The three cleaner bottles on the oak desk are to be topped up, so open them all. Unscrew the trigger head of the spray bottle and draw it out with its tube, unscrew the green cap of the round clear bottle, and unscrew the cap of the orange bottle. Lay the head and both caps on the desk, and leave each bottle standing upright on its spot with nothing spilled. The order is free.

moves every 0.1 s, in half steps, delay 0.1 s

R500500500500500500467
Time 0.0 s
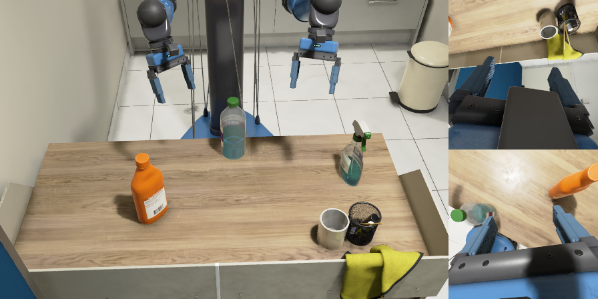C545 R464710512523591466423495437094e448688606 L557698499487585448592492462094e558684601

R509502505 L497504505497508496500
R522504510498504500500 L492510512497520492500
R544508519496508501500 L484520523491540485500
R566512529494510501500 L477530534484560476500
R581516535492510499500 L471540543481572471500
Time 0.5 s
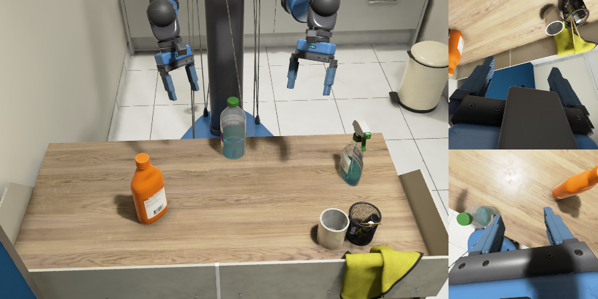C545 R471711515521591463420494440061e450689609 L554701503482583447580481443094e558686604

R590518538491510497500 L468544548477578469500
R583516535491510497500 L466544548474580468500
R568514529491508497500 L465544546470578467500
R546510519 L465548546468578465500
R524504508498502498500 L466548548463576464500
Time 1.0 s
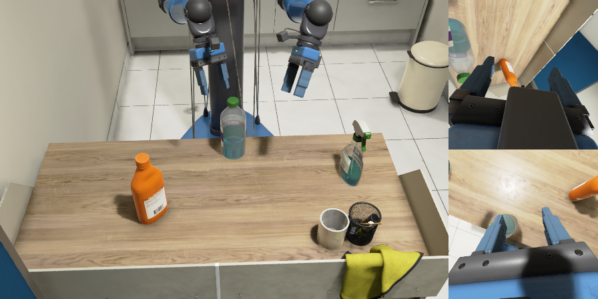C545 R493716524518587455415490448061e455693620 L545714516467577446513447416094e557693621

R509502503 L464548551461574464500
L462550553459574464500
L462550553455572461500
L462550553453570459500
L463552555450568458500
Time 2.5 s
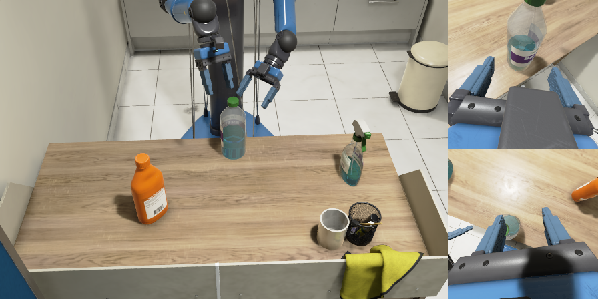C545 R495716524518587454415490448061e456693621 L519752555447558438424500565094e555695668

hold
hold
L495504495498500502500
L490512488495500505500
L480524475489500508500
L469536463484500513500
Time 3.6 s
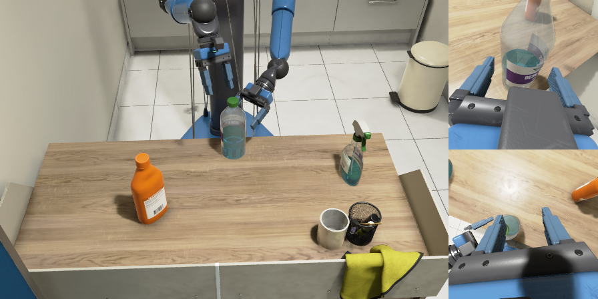C545 R495716524518587454415490448061e456693621 L509764542441538429423500564094e554697650

L472508468
L477506473500500500500
L485504482
L492502491
L495500497
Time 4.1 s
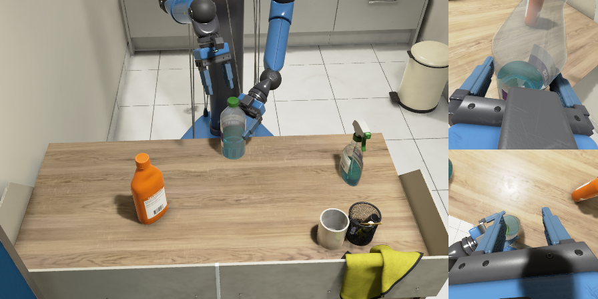C545 R495716524518587454415490448061e456693621 L502766534440536428423500564094e552697638

hold
hold
hold
L500500500500500500494
hold
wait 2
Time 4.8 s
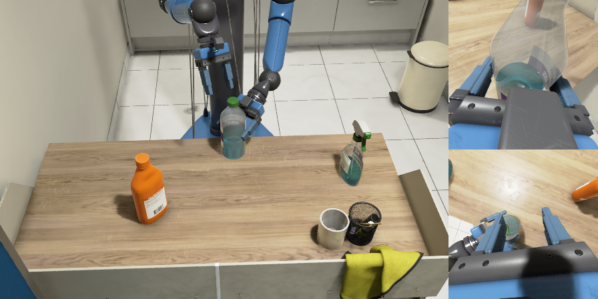C545 R495716524518587454415490448061e456693621 L502766533440536428423500564094e551697637

L500498500500500500494
hold
L500500502500500500494
hold
L500500502500500500494
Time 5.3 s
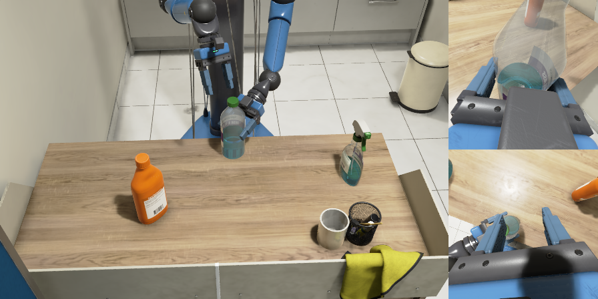C545 R495716524518587454415490448061e456693621 L502766533440536428423500564082e551697637

hold
hold
L500500500500500500494
hold
L500500500500500500504
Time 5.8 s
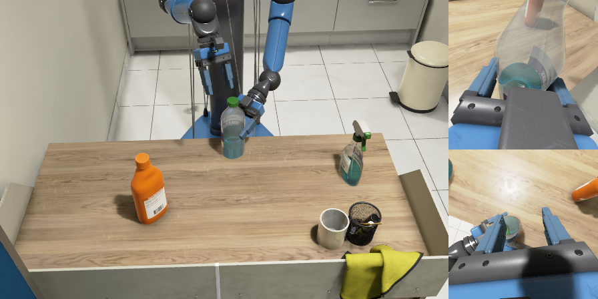C545 R495716524518587454415490448061e456693621 L502766533440536428423500564079e551697637

hold
R502500502502500502500 L500496500
R505502503509498503500 L500488500
R508504509517498507500 L501478496498498500500
R513506516526496512500 L502472489498496500500
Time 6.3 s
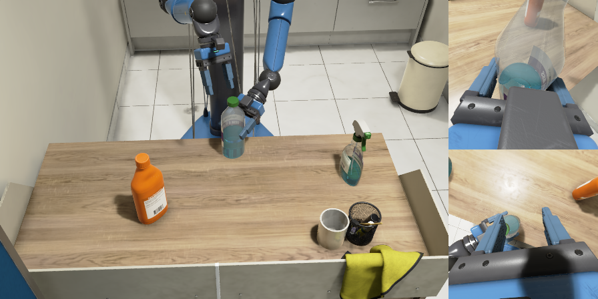C545 R495717525518588456415491447061e457693620 L502766533440537429423500564078e552697638

R522510523533494515500 L504476487498494500500
R529512526537492516500 L504480485498494502500
R531512525535492516500 L504488487500496502500
R533512525531490517500
R526510522525492514500
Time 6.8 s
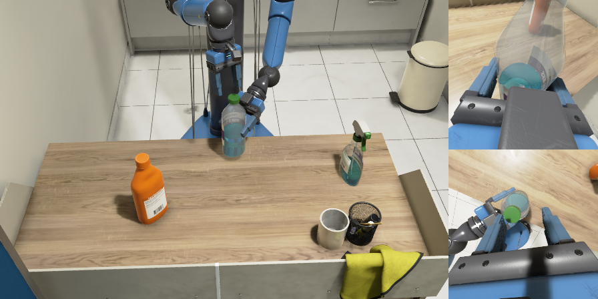C545 R501720530507599486419497441061e464687607 L503761530443536426420500561078e552697639

R517504515515496508500
R508500509509498503500
hold
R498500502
hold
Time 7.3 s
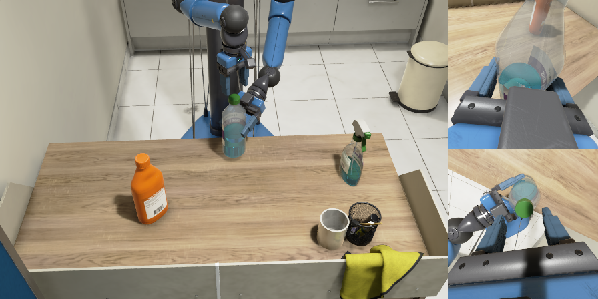C545 R506721533500600500422500437061e469683602 L503761530443536426420500561078e552697639

hold
R500510502
R500520502 L503496504
R500532502
R500540502 L503496504
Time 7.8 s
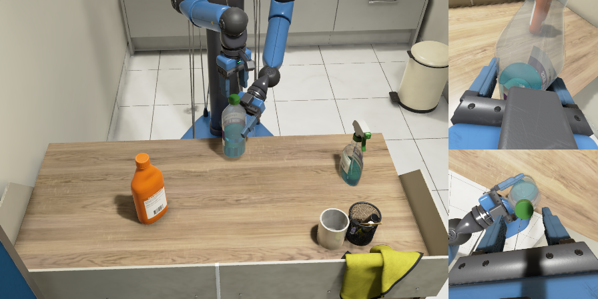C545 R505724533500600500422500437061e469683602 L503761530443536426420500561078e552697639

R500536502
R500526500
R500514500
hold
hold
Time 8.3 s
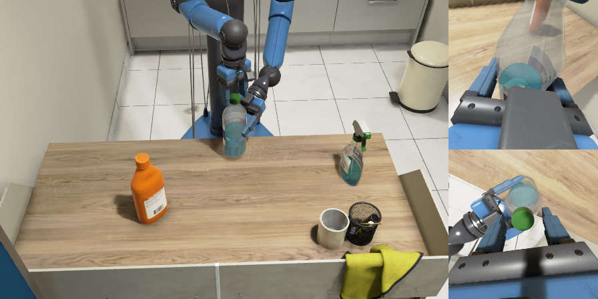C545 R506732533500600500422500437061e468684604 L503761530443536426420500561078e552697640

hold
hold
hold
R500498502 L498496502
hold
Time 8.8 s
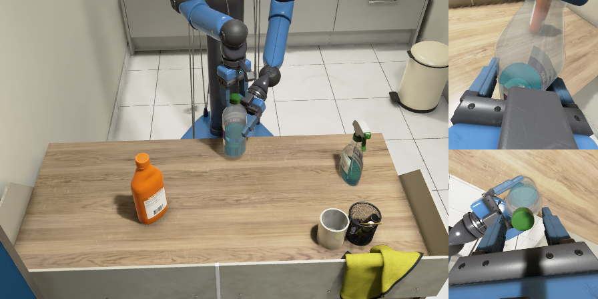C545 R506732533500600500422500437061e468684604 L503761530443536426420500561078e552697640

L500496502
hold
hold
R498498502500500500460
R498498502500500500460
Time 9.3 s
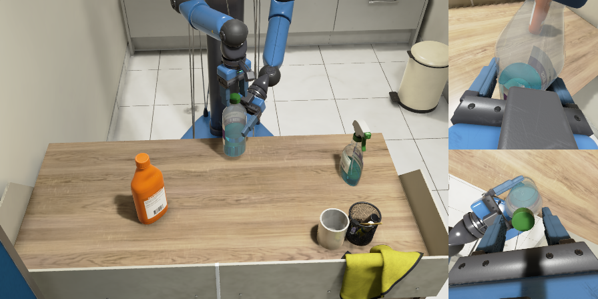C545 R506732533500600500422500437061e468684604 L503761530443536426420500561078e552697640

R500498500500500500460
hold
R500500502500500500460
R500500502500500500465
hold
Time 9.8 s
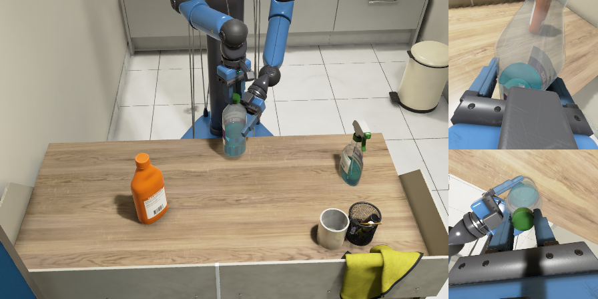C545 R505732533500600500422500437035e468684604 L503761530443536426420500561078e552697640

hold
hold
hold
R500500502500494500500
R500500502500486500500
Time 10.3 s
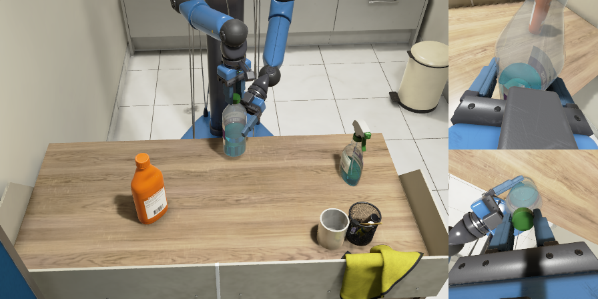C545 R506732533500600500422500437034e468684604 L503761530443536426420500561078e552697640

R498500502500466500500
R498500502500444502500 L498498502500506500500
R498500502500422502500 L498498502500510500500
R500500502498404500500 L498498502500514500500
R500498500498396500500 L498498502500516500500
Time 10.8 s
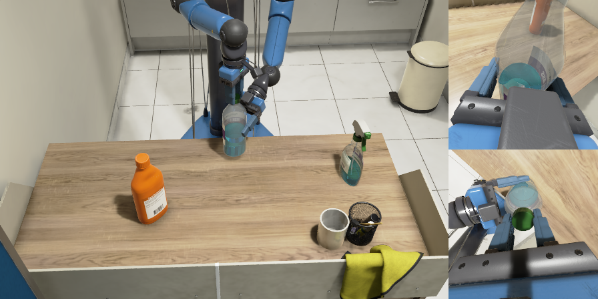C545 R505732534500600500452500413034e468684604 L503761530443536426421500561078e552697640

R500498500498394502500 L498496500500514500500
R500500500498394500500 L498498502500514500500
R500500500500394500500 L499498504500516500500
R500498500498394500500 L498496502500516500500
R500498500498394500500 L498496502500514500500
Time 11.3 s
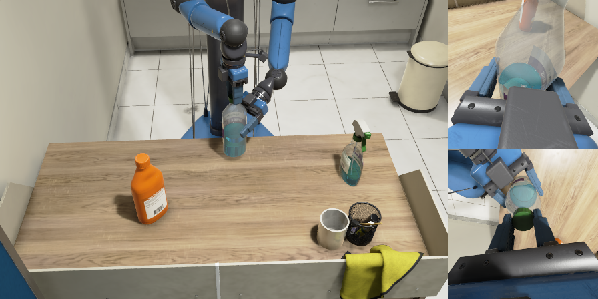C545 R505731534500600500548500412034e468684604 L503761531433536435431500572078e552696635

R500500502498394500500 L499498504500514500500
R500498500498394500500 L498498502500516500500
R500498500498394500500 L498498502500516500500
R500498500500394500500 L499498504500516500500
R502498500500394498500 L499498504500516500500
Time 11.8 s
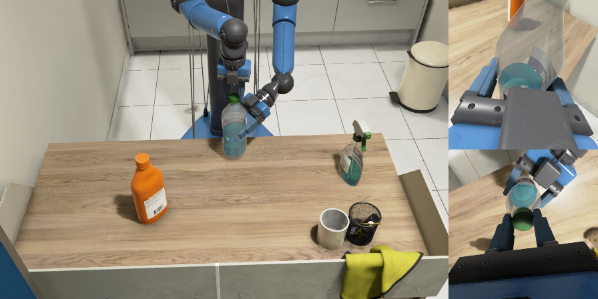C545 R505731534500600500600500494034e468684604 L502761531424536445442501581078e552696630

R502498500498394498500 L498498502500514500500
R500498502498394498500 L498496502500514500500
R500498502500394498500 L499496504500516500500
R502498502500394498500 L498496502500516500500
R502498500498394500500 L498498502500516502500
